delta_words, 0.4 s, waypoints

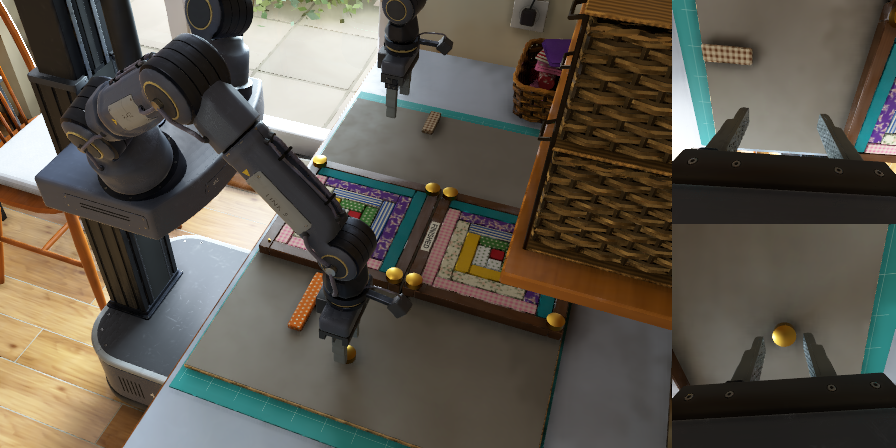R 10 928 665, 0 100 0, -37 0 -93, 44. L 125 848 1230, 0 100 0, -37 0 -93, 79. Camera 1716, -1 70 71, 100 1 0

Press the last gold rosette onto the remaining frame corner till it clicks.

R down 20 near 1 L right 0 tipaway 0
